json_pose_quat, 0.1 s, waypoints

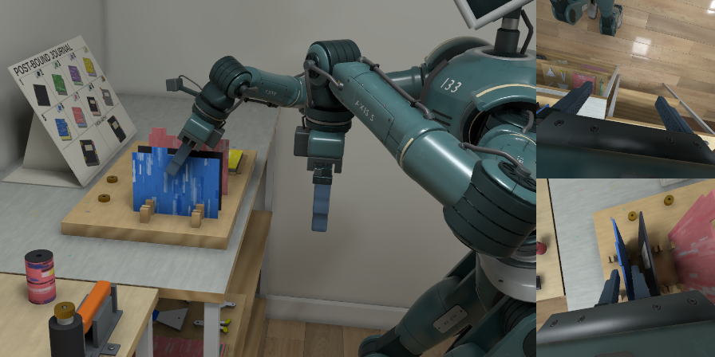R 609 32 132, 49 1 -87, 2 -100 0, 22. L 320 305 201, -1 -2 -100, 0 100 -2, 110. Base. Camera 315 1182 586, 9 -92 -37, -99 -12 5
{"right": {"position": [0.609, 0.032, 0.132], "rotation": [0.004, -0.967, -0.009, -0.256], "gripper": 0.022}, "left": {"position": [0.320, 0.305, 0.201], "rotation": [0.003, -0.001, -1.000, 0.009], "gripper": 0.110}, "base": [0.000, 0.000, 0.000]}

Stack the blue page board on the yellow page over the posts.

{"right": {"position": [0.610, 0.032, 0.132], "gripper": 0.000}, "left": {"position": [0.321, 0.304, 0.201]}, "base": [0.000, -0.001, 0.000]}
